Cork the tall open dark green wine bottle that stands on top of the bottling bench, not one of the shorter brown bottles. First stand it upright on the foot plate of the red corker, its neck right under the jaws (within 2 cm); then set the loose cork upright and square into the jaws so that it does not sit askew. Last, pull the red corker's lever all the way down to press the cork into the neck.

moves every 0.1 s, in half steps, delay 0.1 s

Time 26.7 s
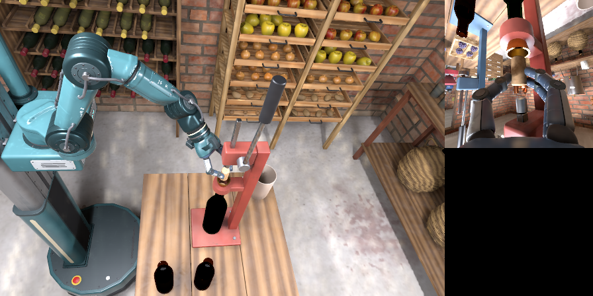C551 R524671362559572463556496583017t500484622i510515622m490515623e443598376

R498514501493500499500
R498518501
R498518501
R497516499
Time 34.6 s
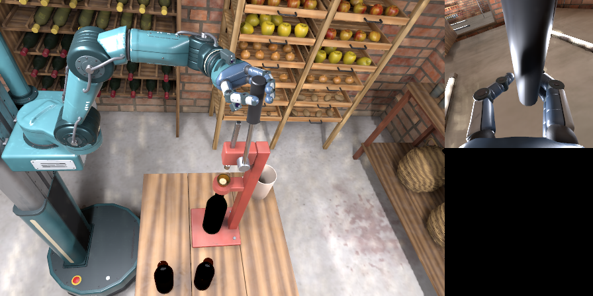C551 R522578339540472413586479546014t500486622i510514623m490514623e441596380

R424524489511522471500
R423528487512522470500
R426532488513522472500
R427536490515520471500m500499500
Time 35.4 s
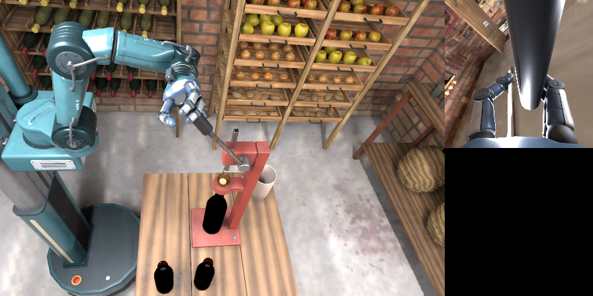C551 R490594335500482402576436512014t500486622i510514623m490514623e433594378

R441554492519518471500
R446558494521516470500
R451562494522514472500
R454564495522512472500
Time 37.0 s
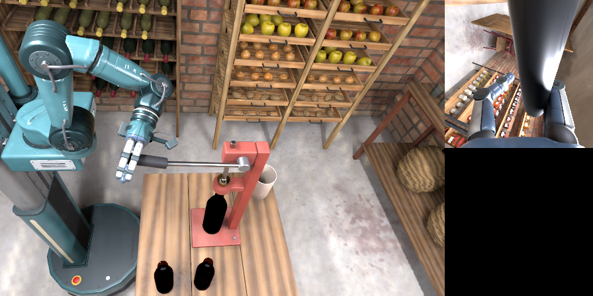C551 R465638333484529406520408468017t500486622i510516623m490517623e425593374

R494528496499500489500
R495526498502500490500m500497500
R496534500502500490500m500498500
R496546500499500489500
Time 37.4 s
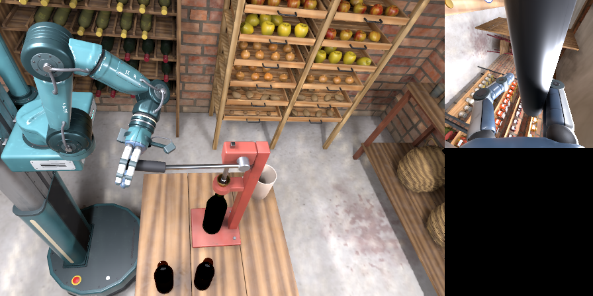C551 R464644332486531406513407467013t500486622i510514623m490513623e427594374

R498560501501498488500
R503570501502498490500e546512505
R507578501502500490500m500501500e559524503
R511582499503500488500e562534506
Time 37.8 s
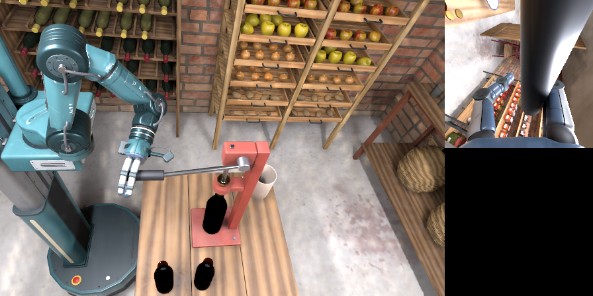C551 R464658332489532406506406467013t500486622i510514623m490512623e437597376

R515578499503500488500e560538510
R519570502502500490500
R520562504503500492500
R519552502503500492500
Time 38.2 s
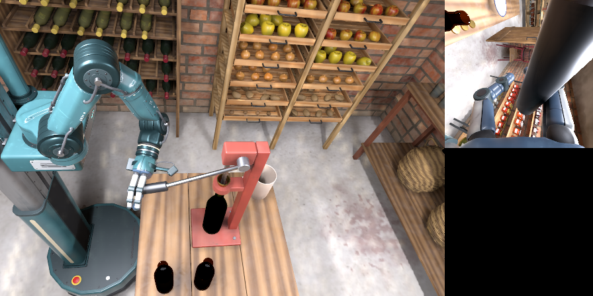C551 R468675333491534406498406466013t500486622i510514623m490513623e450605379

R518542500501500493500
R516532501502500495500
R510520502
R504512500
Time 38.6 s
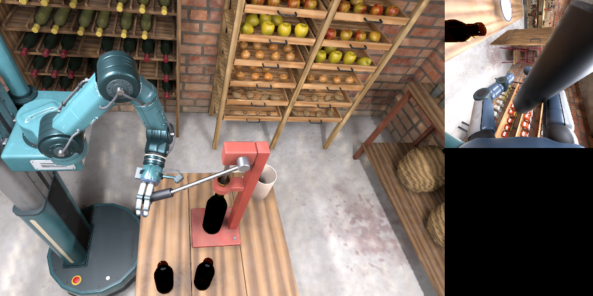C551 R472684333492535407494407465014t500486622i510515623m490513623e456610380

R504508498500498500500
R504506498i500495500
Ri500493499
Ri500491499
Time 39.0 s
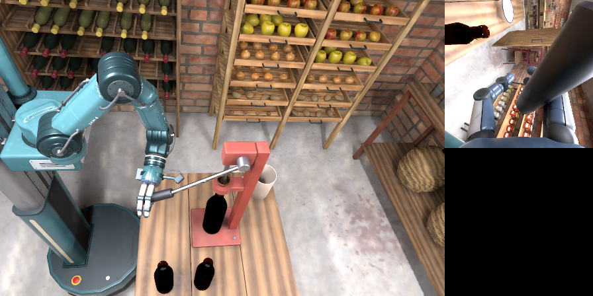C551 R472684333494536407493407464016t500486622i510519624m490513623e456610380

R501502497t500495500i500495499m500506500
R495490498498500505500t500486500i500505499m500514500
R485472496497500508500t500479500i500516499m500521500
R476444496496502511500t500483500i500520499
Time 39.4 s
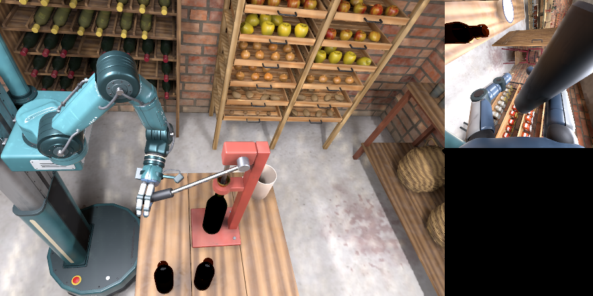C551 R471682333493536407495407464034t500475622i510522623m490524624e453608379

R467422496497502512500i500518499
R467414496497500512500i500513499e425456476
R472410498497500512500e424466474
R480410496498502514500
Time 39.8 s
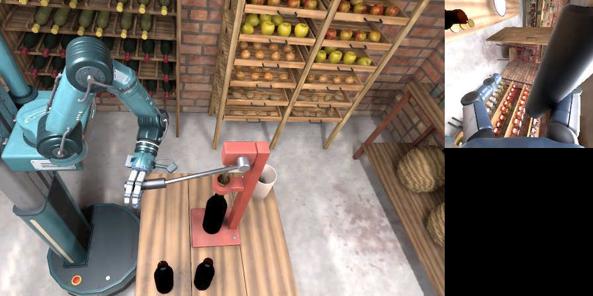C551 R465664333490534406503406466059t500465622i510541622m490534623e438598374

R489410496498502514500i500500501
R497408499497500517500i500498500
R501408502497500521500i500495501
R507408501495500527500i500494500
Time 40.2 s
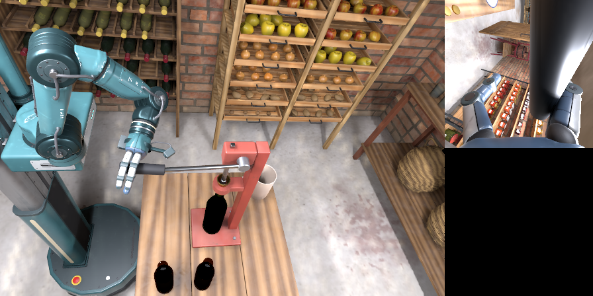C551 R464644332486532406515407466059t500464622i510540623m490535623e426594371

R512408501494500534500i500494501
R518412500490500536500
R522416501485498534500
R528420502480494532500i500499500
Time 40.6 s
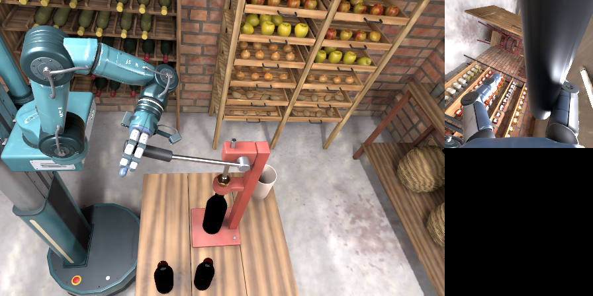C551 R468627332480524405535411470056t500464622i510535623m490535623e426594371

R530424503477490531500
R535428504476488529500
R538432502476488529500
R544434504476488529500
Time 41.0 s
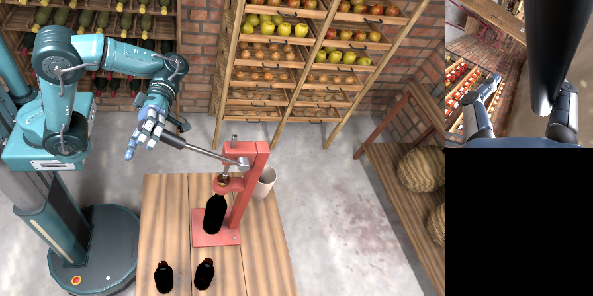C551 R477608333485502401558419490056t500464622i510535623m490535623e431595374

R546436505478486528500
R549440506479484530500
R552444507479482530500
R556446507481482529500
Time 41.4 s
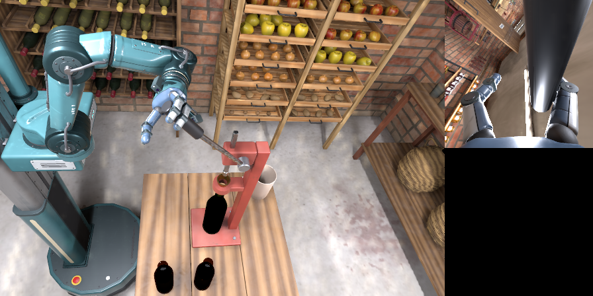C551 R488595334497485401574434508056t500464622i510535623m490535623e434595376

R561450507483482530500
R563454508483480530500
R563458508483480530500
R566462509485478529500
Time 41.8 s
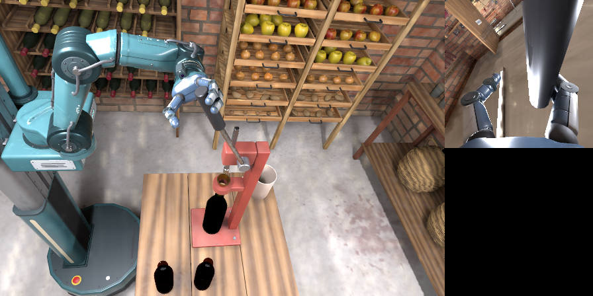C551 R503585336515474404585454526056t500464622i510535623m490535623e438596377

R570466507487478528500
R570472509488478530500
R571478511489478529500
R569482510491478528500
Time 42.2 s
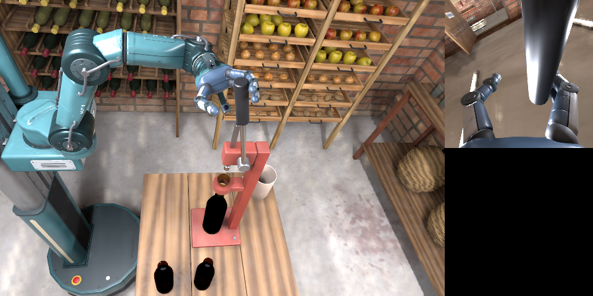C551 R519579338535472411587475542056t500464622i510535623m490535623e443597378

R563484508492480526500
R552490507492482521500
R540494505495486518500
R531496505498488514500
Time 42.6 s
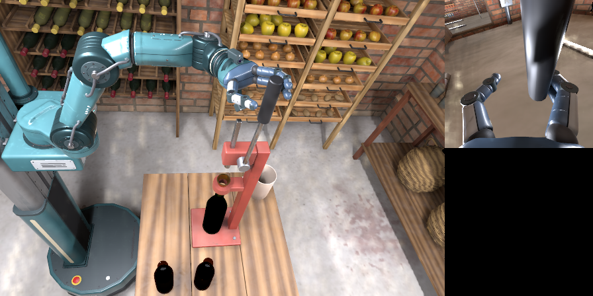C551 R532577340550476417584492553056t500464622i510535623m490535623e447599379

R522498505498490510500
R504502514499494507500
R486508526
R470516545
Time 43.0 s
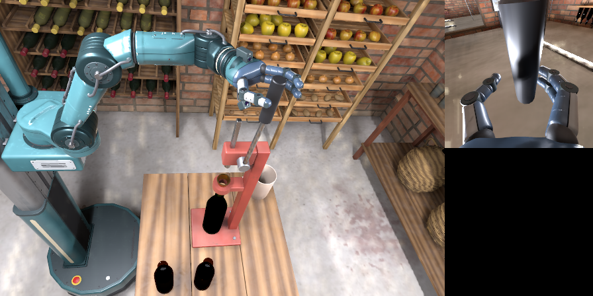C551 R534578343555478420582497557056t500464622i510535623m490535623e446599380

R459522559500498500500
R456524562
R458522557499500503500
R468516544
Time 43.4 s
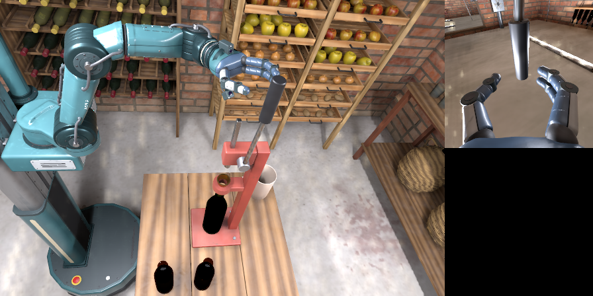C551 R526583357557478421581498558056t500464622i510535623m490535623e439596382

R479510530
R489506514
hold
hold
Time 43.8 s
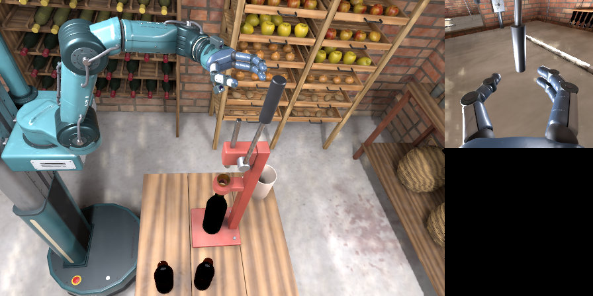C551 R523585361556478420581499558056t500464622i510535623m490535623e438596384

hold
hold
hold
R496498497
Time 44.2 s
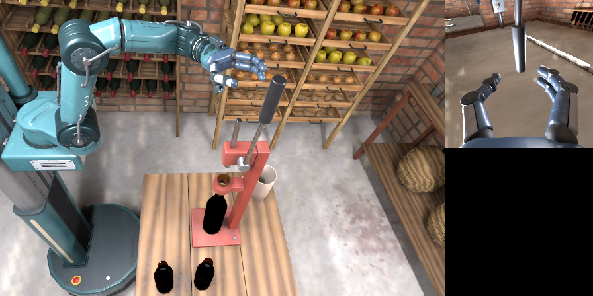C551 R523585361556478420581499558056t500464622i510535623m490535623e438595384

hold
hold
hold
hold
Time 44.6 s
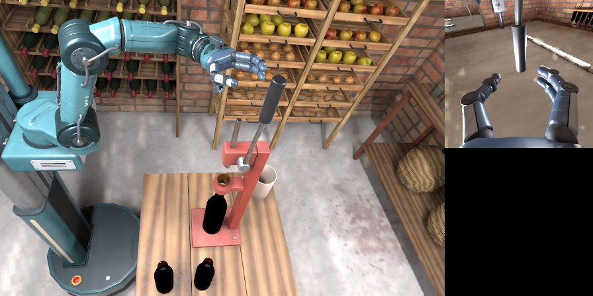C551 R523585361556478420581499558056t500464622i510535623m490535623e438595384

done
